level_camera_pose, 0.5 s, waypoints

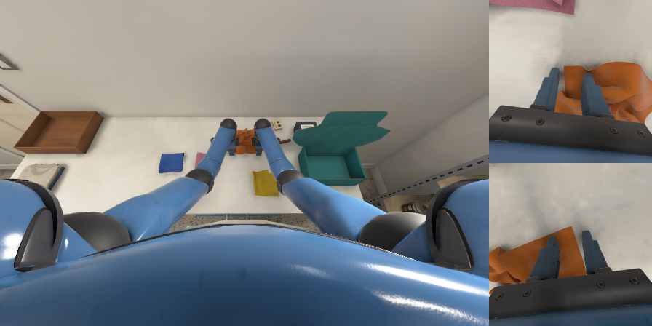R 83 824 503, 0 100 2, 0 2 -100, 35. L -74 824 503, 0 100 2, 0 -2 100, 35. Base. Head 0 63. Camera 842, 0 89 46, 100 0 0
R521706376500600502500502400035 L481706376500600502500498600035 B500500500 E500500

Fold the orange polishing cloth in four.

R521708376 L481708376
